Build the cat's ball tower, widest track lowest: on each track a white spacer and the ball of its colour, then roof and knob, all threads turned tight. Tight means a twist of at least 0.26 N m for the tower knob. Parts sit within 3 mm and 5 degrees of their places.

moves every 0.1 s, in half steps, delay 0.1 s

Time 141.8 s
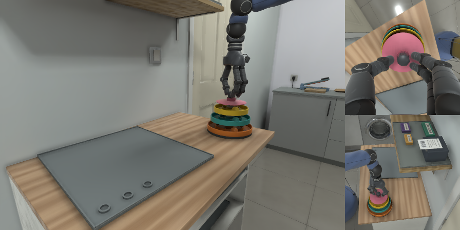C515 R566533470500600500550500414041t500467676i515531678m485530678e667415439

R497496496500400500500
R497496496500400500500e491482491
R497498496501402503500
R500498496501402503500e495484488
R502496496500400500500
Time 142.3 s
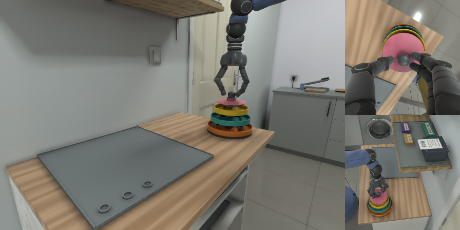C515 R566533470500600500599500485041t500467676i515531678m485530678e665410436

R500496496500400500500
R498496495502400501500e491484491
R500498496502400501500
R500496496502400501500e497494496
R500498496500400500500
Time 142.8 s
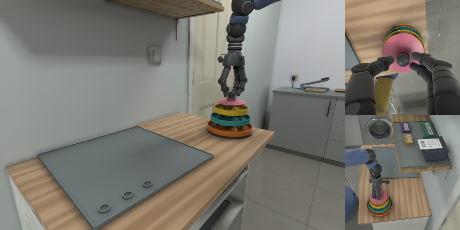C515 R566533469500600500566500575041t500467676i515531678m485530678e662405433

R502498496500400500500e503506504
R501496498500402500500e503508506
R502496496499426502500
R499496497500464500500
hold
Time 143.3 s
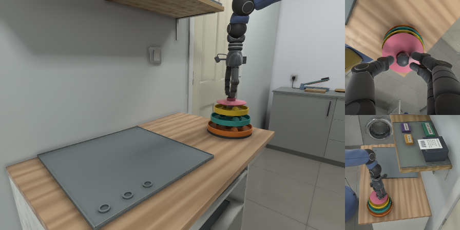C515 R566533469500600500511500599041t500467676i515531678m485530678e663405433

hold
hold
Rt500509500i500491500m500492500e508516511
R500496496t500511500i500488500m500489500e512524515
R500494496t500511500i500488500m500489500e512526515
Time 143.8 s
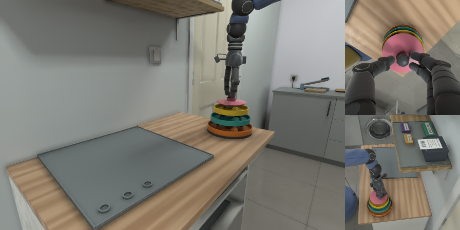C515 R566533469500600500511500599028t500474676i515524678m485524678e664407434

R499494497t500501500i500499500m500499500e511522514
Rt500508496i500497497m500494497e510524516
R499500497500506500500t500516493i500491496m500488495
R499500497500540500500t500520491i500487495m500485494
R499498497500576500500t500518493i500489496
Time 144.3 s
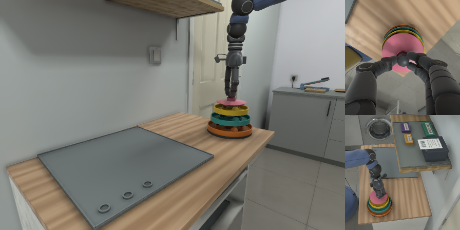C515 R566533469500600500522500598021t500477675i515519676m485523677e666411437

R499498497500596500500t500519493i500488497m500484495
R498498499498600499500i500488496
R499498497498600499500e504522513
R499498497501600498500
R499498497501600498500
